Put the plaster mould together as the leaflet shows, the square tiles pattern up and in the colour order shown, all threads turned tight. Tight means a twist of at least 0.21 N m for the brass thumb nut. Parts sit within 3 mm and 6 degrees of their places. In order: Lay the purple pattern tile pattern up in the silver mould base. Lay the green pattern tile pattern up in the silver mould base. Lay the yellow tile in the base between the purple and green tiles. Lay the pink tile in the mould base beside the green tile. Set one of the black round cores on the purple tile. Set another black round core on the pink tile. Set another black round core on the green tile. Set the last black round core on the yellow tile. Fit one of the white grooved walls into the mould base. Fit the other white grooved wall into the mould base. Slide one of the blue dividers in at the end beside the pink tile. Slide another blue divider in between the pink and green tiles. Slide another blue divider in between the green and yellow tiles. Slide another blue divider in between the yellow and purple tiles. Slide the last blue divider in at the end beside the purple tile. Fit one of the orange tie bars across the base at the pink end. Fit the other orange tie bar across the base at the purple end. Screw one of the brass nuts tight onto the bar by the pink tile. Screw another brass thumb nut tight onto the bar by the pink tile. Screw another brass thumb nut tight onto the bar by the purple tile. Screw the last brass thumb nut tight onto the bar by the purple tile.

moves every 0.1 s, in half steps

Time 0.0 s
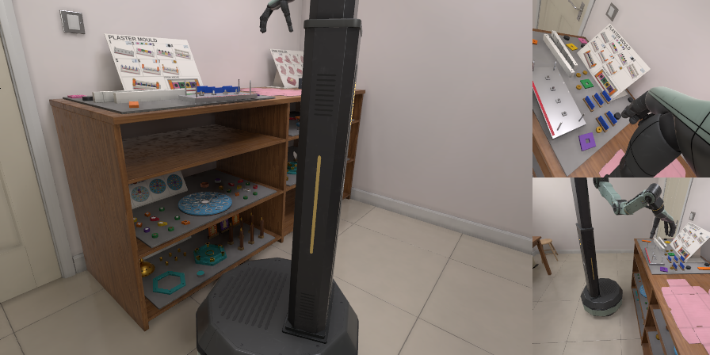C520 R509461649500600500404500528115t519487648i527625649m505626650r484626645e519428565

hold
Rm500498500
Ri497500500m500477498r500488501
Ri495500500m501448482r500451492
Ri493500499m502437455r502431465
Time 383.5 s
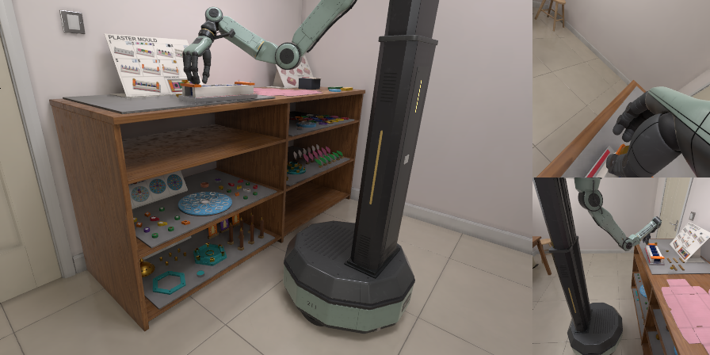C520 R434515571500600500449500414031t520531649i531581650m508581650r486548580e521492583

R498502543t500501500
R475502546t499499500
R477502535t499499500
Rm499489498
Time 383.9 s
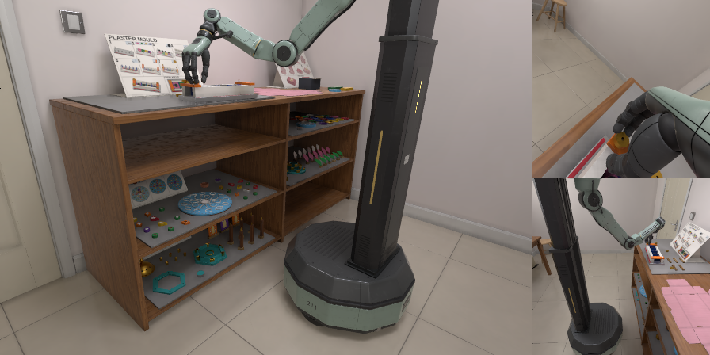C520 R431515577500600499450499413037t520531649i531584650m509590652r486548580e519490587

R499502513m499487497
R502502513i499496500m499486497
Ri499495500m499484496
Ri499493499m500482495
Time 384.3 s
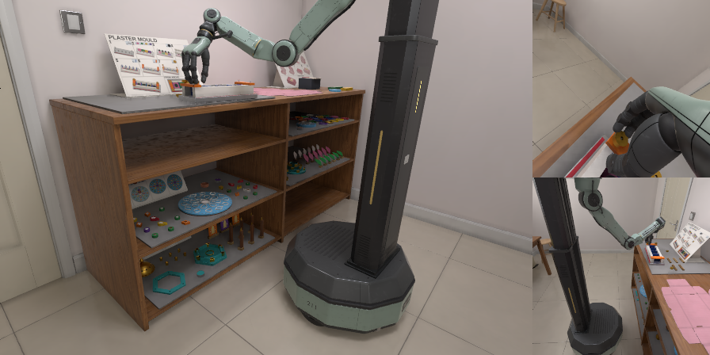C520 R430515577500600499450499413037t520531649i532586651m508589652r486548580e519490587

Ri498492499m500481495
R496504511i498492498m500481494
R474504517i498491498m500480493
R459504515i498491498m500482493
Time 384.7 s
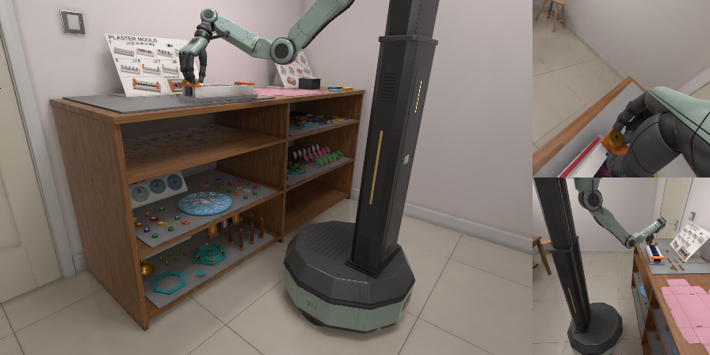C520 R427515578500600499450500413029t520531649i532586651m508572647r486548580e517488587

R462502498i497488498m500490496
R479502476i498489498m500507503
R511498462i499495499m500512505
R537498461i501504501m500511504
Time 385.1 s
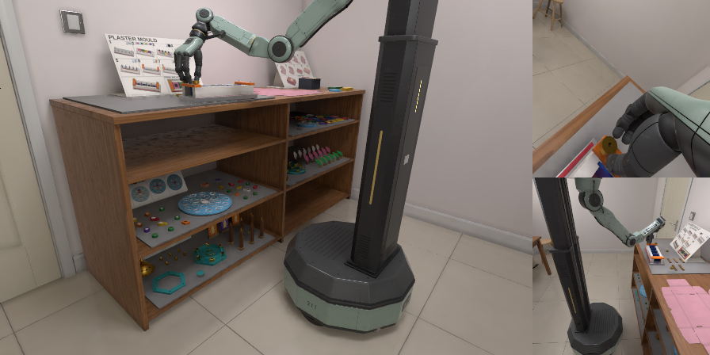C520 R425516573501600500449500414028t518529649i529574649m508578649r486548580e514486586

R546500474i501506501
R544500489i501506501
R530500508t503506499
R513502526t501502500
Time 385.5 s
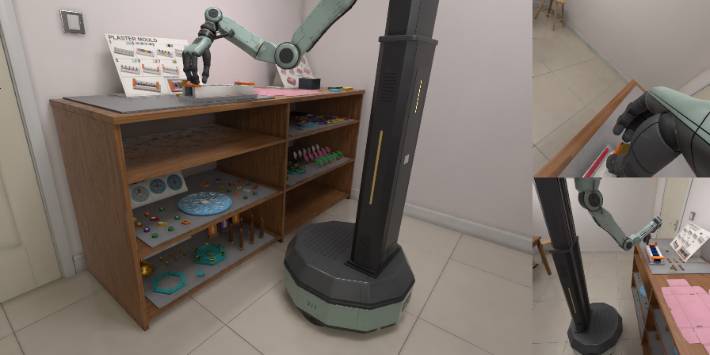C520 R433516572500600500449500414030t520531649i530581650m508581650r486548580e521492584

R490502536
R474500536t500499500
R460500528
R457500514i500499500m500493498
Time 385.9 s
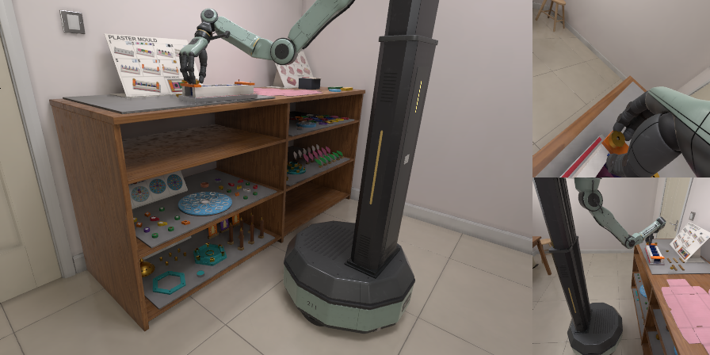C520 R427516577501600500450500413034t520531649i531586651m508582650r486548580e517488587

R465500496i499495499m500496499
R483500481i499494499m500499500
R508498467i500498500m500501500
R528498465i500501500
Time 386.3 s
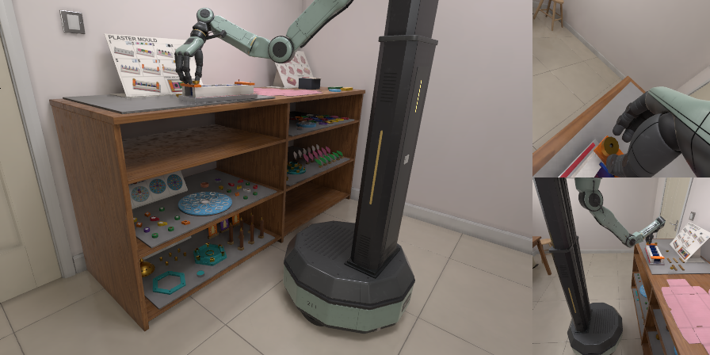C520 R425516573501600500449500414033t518529649i530580650m508581650r486548580e515486585

R539500477i500501500
R543500490t503505500
R533500508
R514500524t501502500
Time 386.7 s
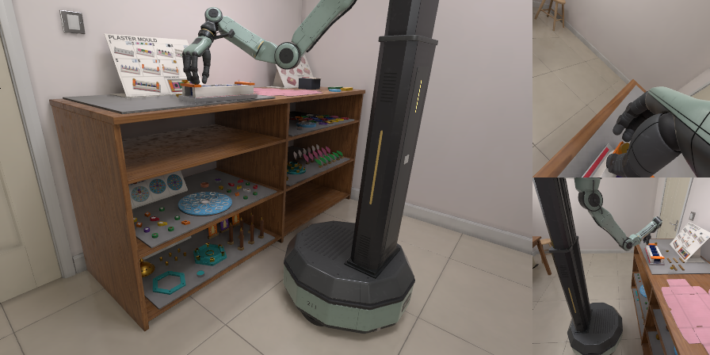C520 R433516572500600500449500414030t520532649i530581650m508581650r486548580e521492584

R491502534
R472500535t500499500
R460500528m499494499
R457500514m499491498
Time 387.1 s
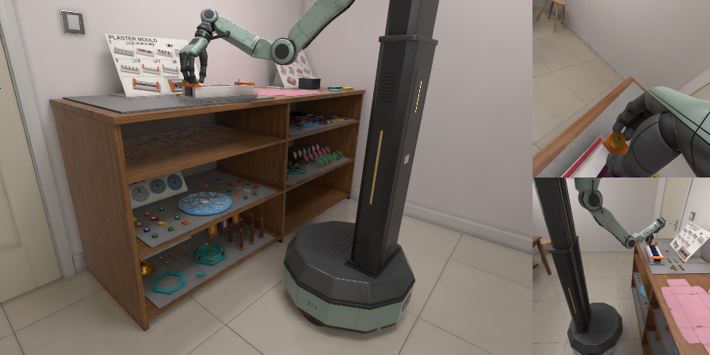C520 R427516577501600500450500413034t520531649i532586651m508582650r486548580e517488587

R464500498
R483502481i499495499m500499500
R506500466i500498500m500501501
R528498465i501500500m500502500
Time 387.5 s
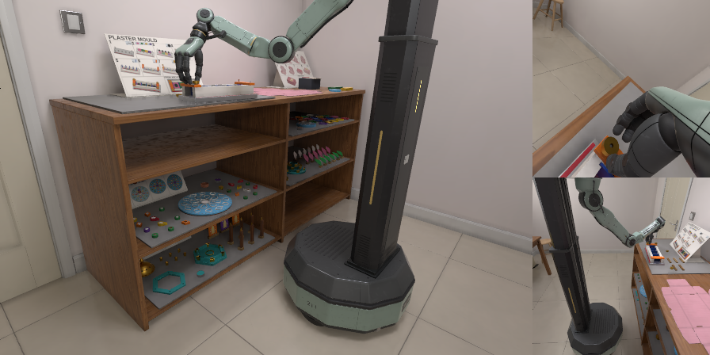C520 R425516573500600500449500414032t517529649i531580650m508580650r486548580e515486585

R539498477i500501500m500501500
R544500489t505504500
R533500508t503505499
R515500525
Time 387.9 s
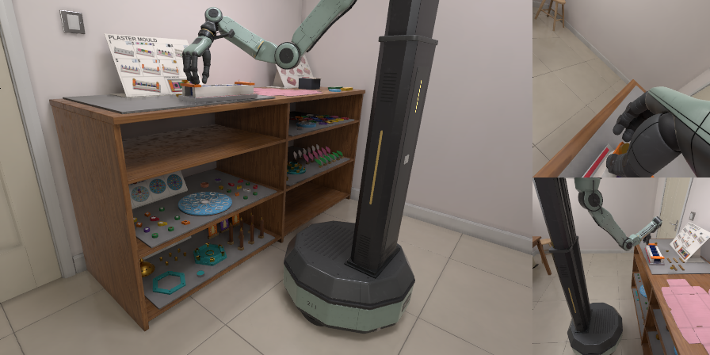C520 R433516572500600500449500414031t520532649i530581650m508581650r486548580e521492584

R491502534t500501500
R472502535t499499500
R458502528
R457500514m499492498
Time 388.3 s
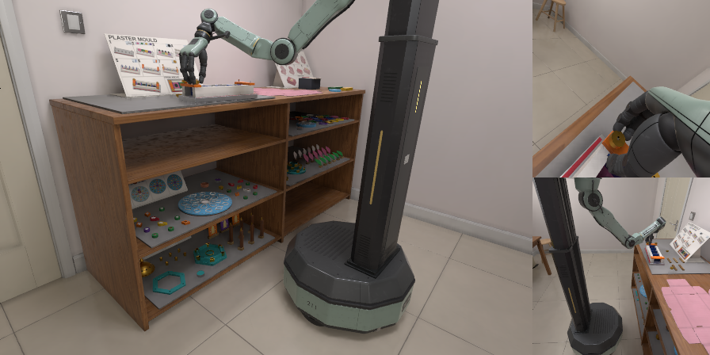C520 R427516577501600500450500413034t519531648i532586650m508582650r486548580e517488587

R466498499i499495500m500496499
R484500479m500499500
R506498466i500498500m500501500
R527498467i500500499
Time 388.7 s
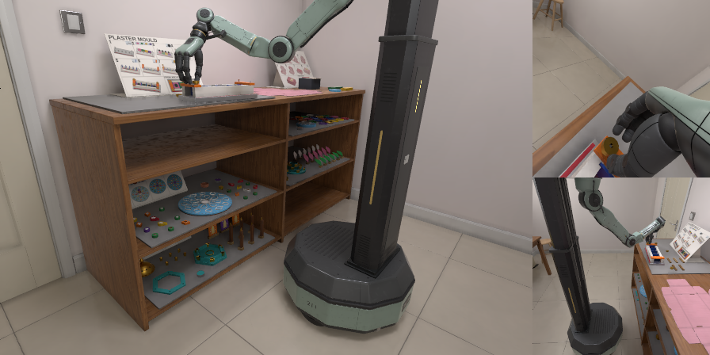C520 R425516573500600500449500414032t517529648i531580650m508581650r486548580e515486585

R541500478
R544502489t505503500i500501500
R534500506t505505500
R514500520t502502500
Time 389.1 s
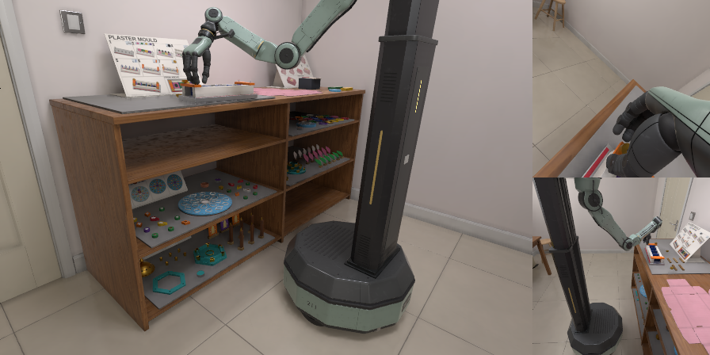C520 R433516572500600500449500414031t520531649i531581650m508581650r486548580e521492584

R483502520t500501500
R465500512t499499500
R475500506
hold
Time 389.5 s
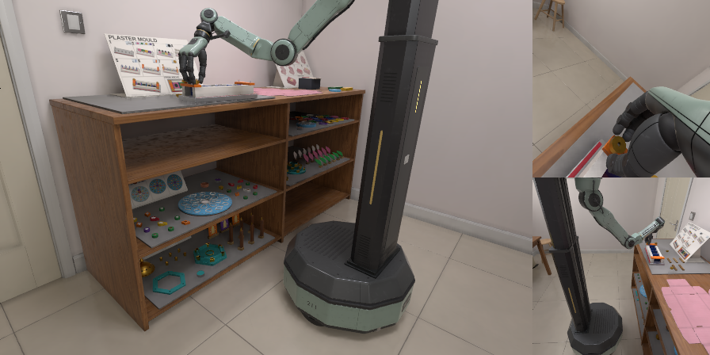C520 R428516574501600500450500414031t520531649i531581650m508581650r486548580e517489585

hold
R502498501
hold
Rt500502500i500498500m500498500
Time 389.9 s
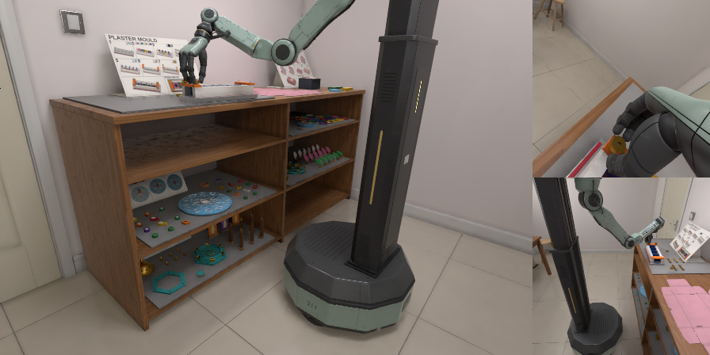C520 R428516574500600500450500414031t520531649i531581650m508581650r486548580e517489586

Rt500505500i500495500m500495500
R500500500500502500500
Rt500504500i500495500m500495500
R500500500500502500500t500504500i500495500m501500500
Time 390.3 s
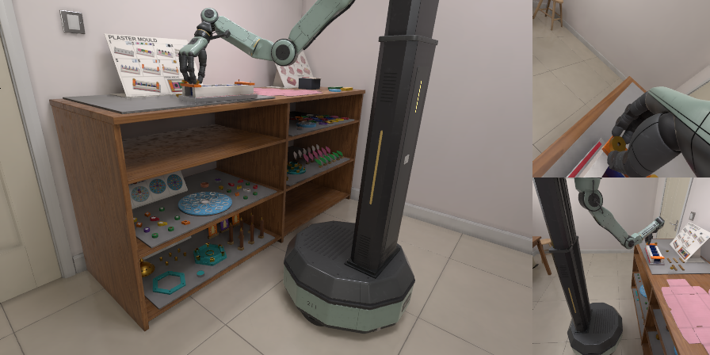C520 R428516574500600500449500414022t520536649i531576650m508577650r486548580e517489585

R500500500500504500500i500499500m500501500
Rt500507498i499496499m500495498r500500499
R502500501500502500500t501518494i498491497m499490496r500500497
R500500500500504500500i498490496r500500496
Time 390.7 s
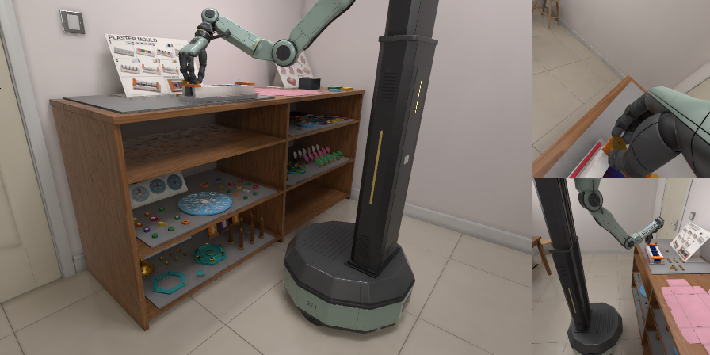C520 R428516574501600500447500415018t520538648i531575650m508576649r486548578e518489585

R500500500500514500500t502520493i498489496m500489496r500500496
R500498500500524500500r500500497
R500498500500530500500t503520493r500500497
R500498500500532500500i499489497r500501497
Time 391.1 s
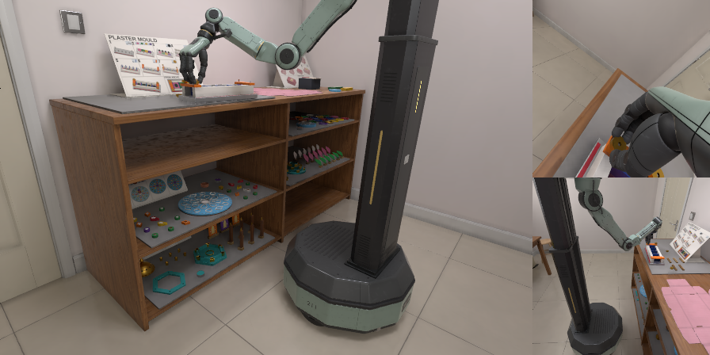C520 R429516574501600500432500427017t518539648i531574649m509576650r486548573e521492584

R500498500502534501500t505521493m499489496r500501497
R500498500502534501500t506525491i498487496m499487495r500501497
R500498500499534502500t507528490i497486495m499486494r500501497
R500498500499534502500t508529489m499485494r500501497
